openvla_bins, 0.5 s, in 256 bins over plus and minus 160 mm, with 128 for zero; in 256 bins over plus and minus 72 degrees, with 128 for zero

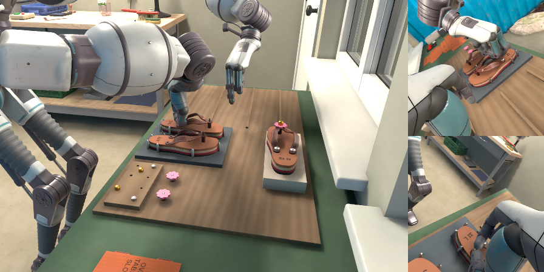R -71 -39 944, -1 89 46, -20 -45 87, 0, tips 24 45 133, 27 69 136, 9 55 79. L 103 -137 1035, 0 89 46, 35 -43 83, 47, tips 21 -12 154, 21 -104 155, 9 -54 93. Base. Camera 464, 0 -88 -47

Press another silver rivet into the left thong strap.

128 132 130 128 128 128 0 128 128 128 128 127 127 128 128 128 128 128 128 128 128 128 102 128 128 128 128 128 128 128 128 128 128 128 128
